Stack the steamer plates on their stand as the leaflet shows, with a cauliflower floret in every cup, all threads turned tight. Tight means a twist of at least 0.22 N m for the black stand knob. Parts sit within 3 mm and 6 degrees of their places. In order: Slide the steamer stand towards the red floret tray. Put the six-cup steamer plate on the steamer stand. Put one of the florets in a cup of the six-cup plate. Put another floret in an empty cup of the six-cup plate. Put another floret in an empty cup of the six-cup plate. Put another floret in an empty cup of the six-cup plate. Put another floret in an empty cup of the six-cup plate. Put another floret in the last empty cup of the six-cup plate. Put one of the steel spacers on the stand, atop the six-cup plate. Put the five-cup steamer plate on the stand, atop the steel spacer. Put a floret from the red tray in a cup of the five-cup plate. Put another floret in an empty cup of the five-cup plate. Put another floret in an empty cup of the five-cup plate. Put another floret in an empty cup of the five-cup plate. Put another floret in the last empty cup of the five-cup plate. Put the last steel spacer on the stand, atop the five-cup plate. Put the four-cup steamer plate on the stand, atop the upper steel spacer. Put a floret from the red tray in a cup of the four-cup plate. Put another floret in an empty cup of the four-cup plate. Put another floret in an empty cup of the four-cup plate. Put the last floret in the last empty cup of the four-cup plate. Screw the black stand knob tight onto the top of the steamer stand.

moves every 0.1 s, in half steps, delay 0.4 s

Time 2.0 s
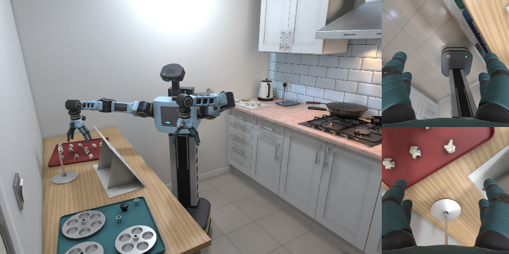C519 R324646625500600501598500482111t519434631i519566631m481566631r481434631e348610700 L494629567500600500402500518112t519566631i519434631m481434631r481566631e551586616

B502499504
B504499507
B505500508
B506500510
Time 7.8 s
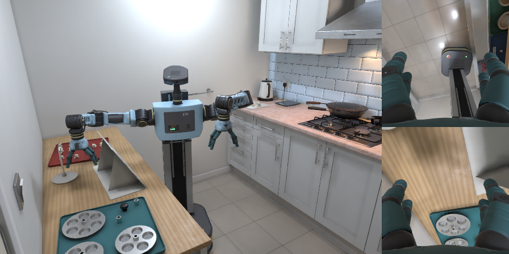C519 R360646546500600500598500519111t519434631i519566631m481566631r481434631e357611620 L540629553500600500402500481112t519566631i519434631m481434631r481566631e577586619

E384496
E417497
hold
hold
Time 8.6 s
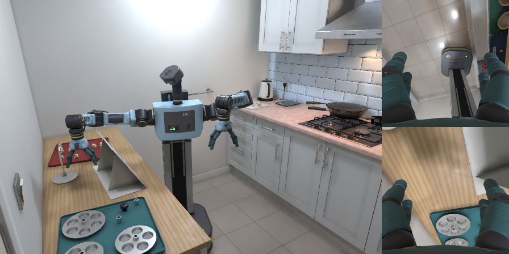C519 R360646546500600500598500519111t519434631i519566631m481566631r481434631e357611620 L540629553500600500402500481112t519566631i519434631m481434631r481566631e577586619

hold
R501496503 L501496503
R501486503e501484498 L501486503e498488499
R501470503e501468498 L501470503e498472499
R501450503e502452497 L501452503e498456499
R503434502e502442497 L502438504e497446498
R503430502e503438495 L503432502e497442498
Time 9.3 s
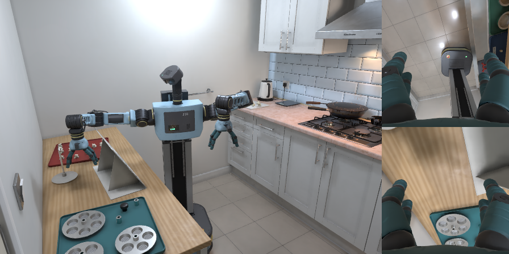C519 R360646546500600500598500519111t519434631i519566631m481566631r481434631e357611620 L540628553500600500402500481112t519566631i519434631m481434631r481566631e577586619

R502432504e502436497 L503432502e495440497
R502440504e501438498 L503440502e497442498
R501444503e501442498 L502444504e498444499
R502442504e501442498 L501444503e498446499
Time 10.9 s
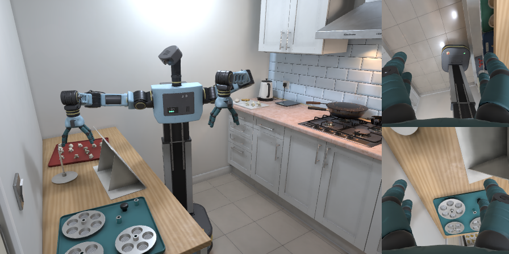C519 R360617546500600500598500519111t519434631i519566631m481566631r481434631e357581620 L539599553500600500402500481112t519566631i519434631m481434631r481566631e577557619

R479544498476490496500t500512500i500488500m500488500r500512500
R468564498468486494500t500511500i500489500m500489500r500511500
R465566499467486492500t500511499i500489499m500489499r500511499e484566554
R474548500474490495500t500511500i500489500m500489500r500511500
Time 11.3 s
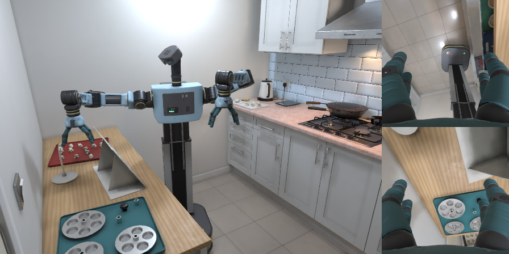C519 R360616546500600500598500519111t519434631i519566631m481566631r481434631e357581620 L539599553500600500402500481112t519566631i519434631m481434631r481566631e577557619

Rt500511500i500489500m500489500r500511500
Rt500512500i500488500m500488500r500512500
R501500503t500512500i500489500m500489500r500511500
R501498503498500499500t500512500i500489500m500489500r500511500
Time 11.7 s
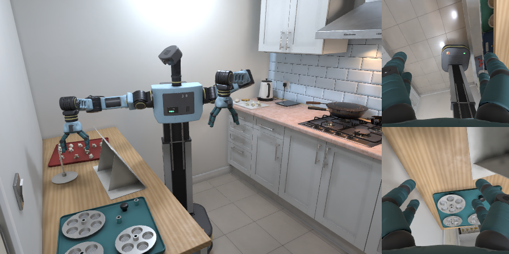C519 R355626545505599485597499525086t519450631i519552631m481552631r481448631e354590626 L539599553500600500402500481112t519566631i519434631m481434631r481566631e577557619

Rt500512500i500488500m500488500r500512500
R501498503t500505500i500488500m500488500r500512500
Rt500505500i500495500m500495500r500505500
Rt500503500i500495500m500495500r500505500
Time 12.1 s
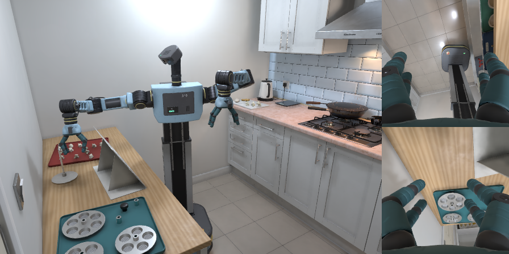C519 R354628545505598481596500527058t519464631i519539631m481539631r481461631e354593630 L540599553500600500402500481112t519566631i519434631m481434631r481566631e577557619

Rt500509498i500489497m500489497r500511497 B499500500
Rt500505499i500491498m500491498r500509498 B493498500
Rt500499500i500499500m500499500r500501500 B481494501
Ri500504501m500504501r500496501 B467490501
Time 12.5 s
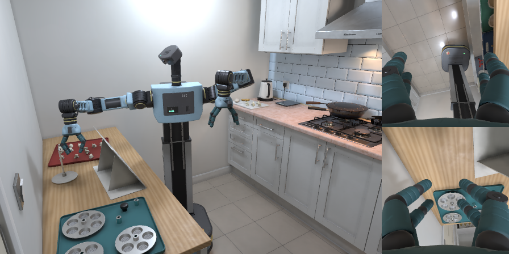C519 R354628545506598480596500527039t519473631i519528632m481528632r481472632e354593630 L539599553500600500402500481112t519566631i519434631m481434631r481566631e577557619

Rt500497501 B454486501
B445483501
L497496508 B439481501
B438481501
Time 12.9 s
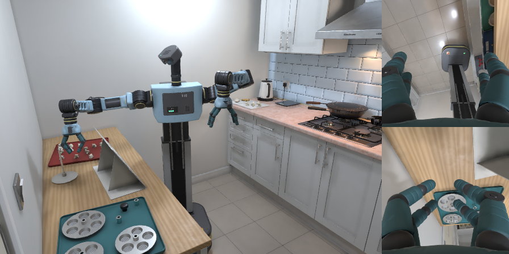C519 R353628548505598481596500527028t519477631i519522630m481522630r481478630e352593633 L538600556500600501402500481112t519566631i519434631m481434631r481566631e576557622

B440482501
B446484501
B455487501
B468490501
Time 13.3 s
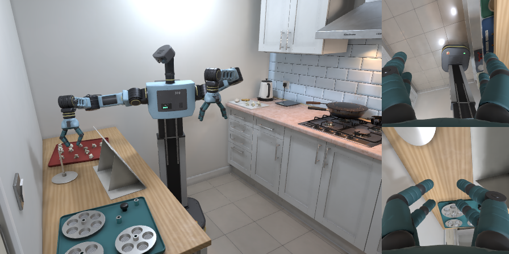C519 R341628570506598480596500527033t519475631i519525631m481525631r481475631e342594652 L526598580500600500402500481112t519566631i519434631m481434631r481566631e566556643

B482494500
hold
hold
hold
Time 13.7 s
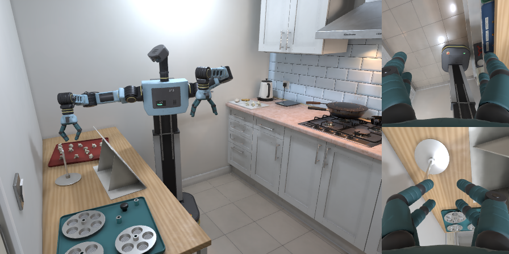C519 R331628589506598480596500528033t519475631i519525631m481525631r481475631e332593672 L516599599500600500402500481112t519566631i519434631m481434631r481566631e554557663

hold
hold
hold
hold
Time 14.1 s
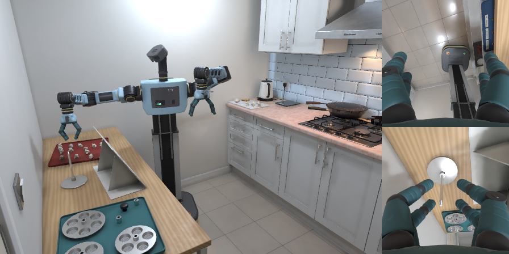C519 R330628591506598481596500528033t519475631i519525631m481525631r481475631e329593676 L515599600500600500402500481112t519566631i519434631m481434631r481566631e552557667

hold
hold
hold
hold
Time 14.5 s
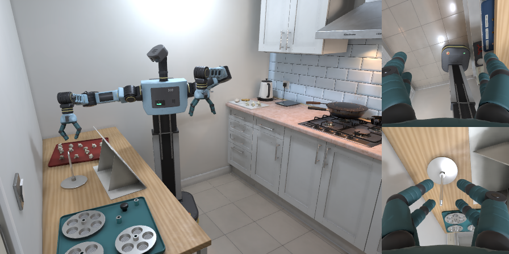C519 R330628591506598480596500527033t519475631i519525631m481525631r481475631e329593676 L515599601500600500402500481112t519566631i519434631m481434631r481566631e552557667

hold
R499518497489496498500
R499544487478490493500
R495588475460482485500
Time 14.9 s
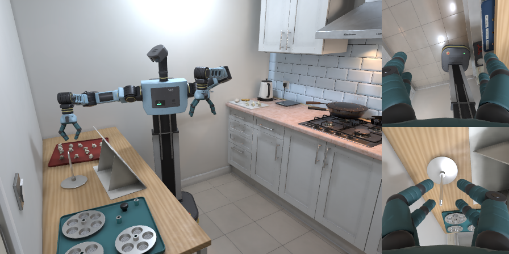C519 R330628591506598481596500528033t519475631i519525631m481525631r481475631e329593676 L515599600500600500402500481112t519566631i519434631m481434631r481566631e552557667

R492620466442476478500e499554562
R492644458431472471500e500542558
R487650458427472468500e500520536
R486628464437478472500e500504507
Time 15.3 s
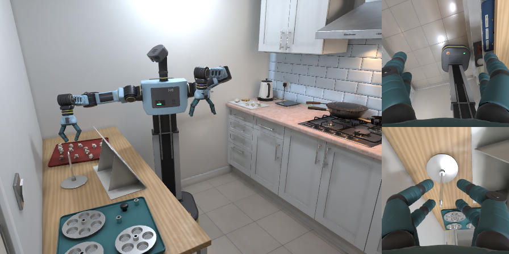C519 R330631589508596475595500530033t519475631i519525631m481525631r481475631e329595677 L515599601500600500402500481112t519566631i519434631m481434631r481566631e552557667

R481596475450486481500e501502488
R483558486468494491500
R489528495
hold
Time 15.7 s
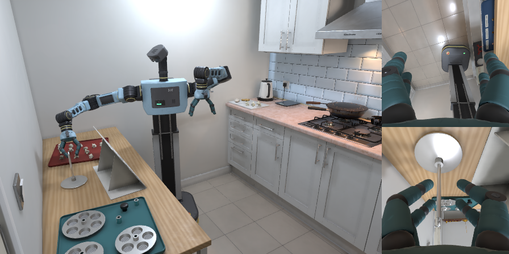C519 R330653582530581449589497546034t519475631i519525631m481525631r481475631e329601685 L515599601500600500402500481112t519566631i519434631m481434631r481566631e552557667

hold
hold
hold
hold
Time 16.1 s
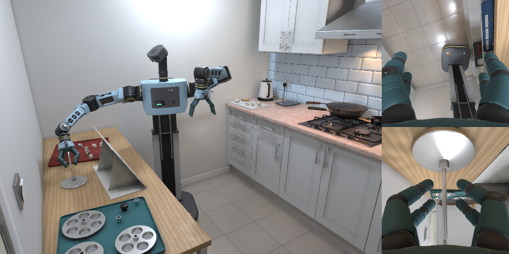C519 R328662579537569437586500550034t519475631i519525631m481525631r481475631e329601684 L515599601500600500402500481112t519566631i519434631m481434631r481566631e552557667

hold
R502496504
hold
R503496507
hold
R502496504
hold
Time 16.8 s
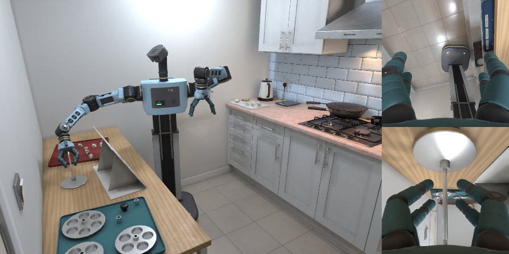C519 R328662579537568437587500550034t519475631i519525631m481525631r481475631e329601684 L515599601500600500402500481112t519566631i519434631m481434631r481566631e552557667

hold
R509514487498500499500t500498500i500502500m500502500r500498500e499468468
R517534471
R524554456
R527566448499502502500
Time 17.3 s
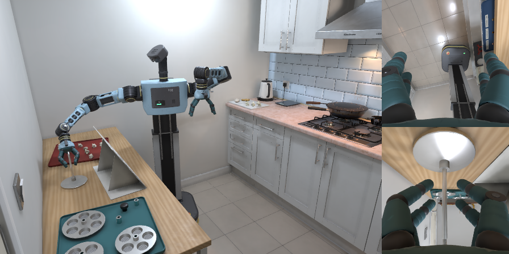C519 R328662579537568437587500550034t519475631i519525631m481525631r481475631e329602684 L515599601500600500402500481112t519566631i519434631m481434631r481566631e552557667

R529568450
R527562456e538502407
R522544471
hold
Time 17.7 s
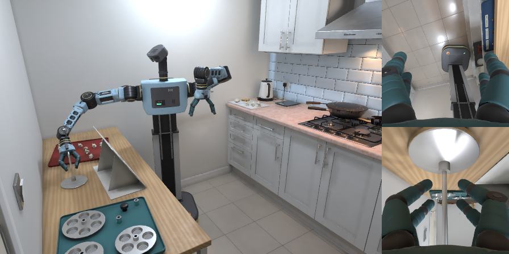C519 R330667575538567436586499550037t519473631i519527631m481526631r481473631e329595676 L515599601500600500402500481112t519566631i519434631m481434631r481566631e552557667

hold
Rt500506500i500494500m500494500r500506500
R503498502t500512500i500488500m500488500r500512500
Rt500513500
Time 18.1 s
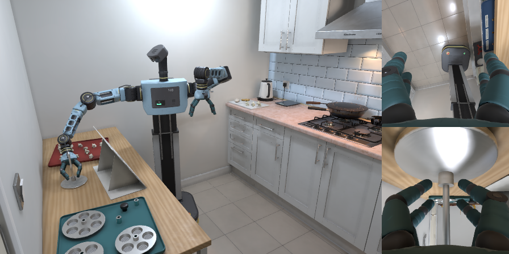C519 R333676568537568436587500550037t519473631i519527631m481527631r481473631e334592661 L515599600500600500402500481112t519566631i519434631m481434631r481566631e552557667

Rt500502499i500497499m500497499r500503499
Rt500506497i500491497m500492497r500508497
Rt500511495i500482493m500485494r500515494
R502496504t500515494i500478491m500480492r500520492
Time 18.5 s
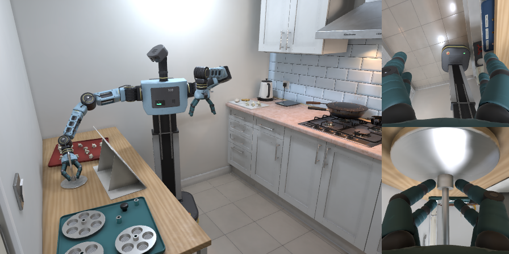C519 R334677567536568436587500549028t519478631i519522631m481522631r481478631e335593660 L515599601500600500402500481112t519566631i519434631m481434631r481566631e552557667

R498488511m500486493r500514493
R491482521t500516494i500478490m500490495r500510495
R481482536
R471484550
